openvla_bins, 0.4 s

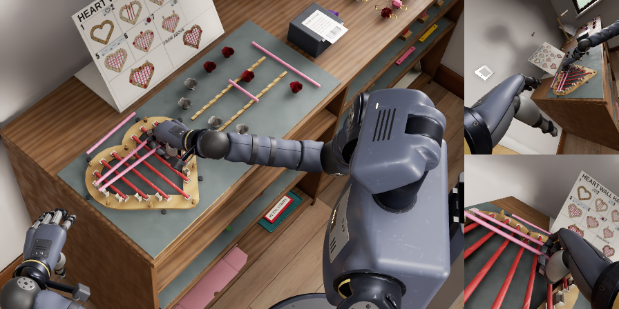R -200 -11 1926, -41 43 80, -66 -75 7, 0, tips 19 40 105, 19 57 106, 7 45 63, -10 43 56, -22 41 51. L -342 187 1506, 3 18 98, -10 98 -17, 96, tips 15 12 123, 21 -106 124, 4 -106 125, -13 -107 122, -28 -104 102. Camera 1621, 5 -56 -83

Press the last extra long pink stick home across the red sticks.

129 123 119 128 128 128 1 125 111 139 124 145 140 128 128 128 128 128 128 128 128 128 128 128 128 128 128 128 255 128 128 128 128 128 128 128 128 128 128 128 128 128 128 128
